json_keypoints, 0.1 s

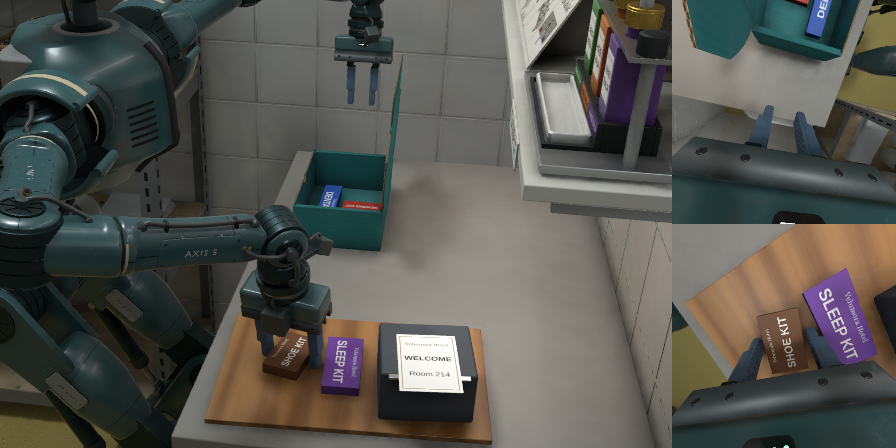R 412 -325 822, 4 20 -98, 97 -23 -1, 61. L 430 350 946, 0 -18 -98, -100 -1 0, 30. Base. Camera 586 -1295 1555, -11 87 -48, 99 13 2
{"right": {"points": [407.0, -348.8, 939.5, 372.6, -316.0, 822.2, 451.0, -334.3, 821.7]}, "left": {"points": [430.3, 371.7, 1064.2, 405.3, 349.5, 946.3, 455.3, 350.2, 946.2]}, "base": [0.0, 0.0, 0.000]}

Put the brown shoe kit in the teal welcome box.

{"right": {"points": [407.0, -348.7, 939.6, 374.0, -316.1, 822.3, 449.5, -333.7, 821.8]}, "left": {"points": [430.2, 371.7, 1064.2, 405.2, 349.5, 946.3, 455.2, 350.2, 946.1]}, "base": [0.1, 0.0, 0.000]}
